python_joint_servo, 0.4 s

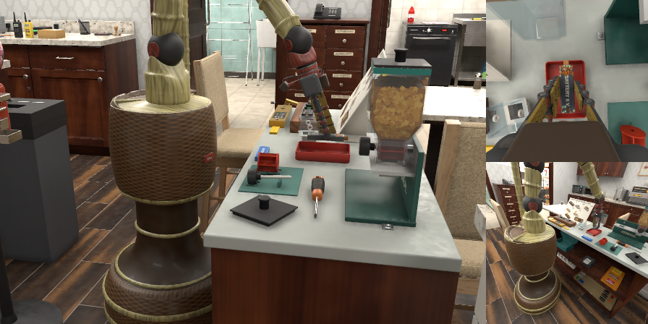R joints 8 8 40 90 21 25 -43, 651 -44 844, 33 11 -94, 30 -95 0, 31. Torso joints 117. Base. Camera 1109 -1416 1241, -45 83 -33, 88 48 0
arm.servo_j([0.140, 0.134, 0.705, 1.575, 0.372, 0.429, -0.758])
arm.gripper.move(0.031)
torso.move(0.117)
base.move(0.000, 0.000, 0.000)

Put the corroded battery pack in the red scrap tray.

arm.servo_j([0.140, 0.168, 0.766, 1.557, 0.447, 0.357, -0.839])
arm.gripper.move(0.000)
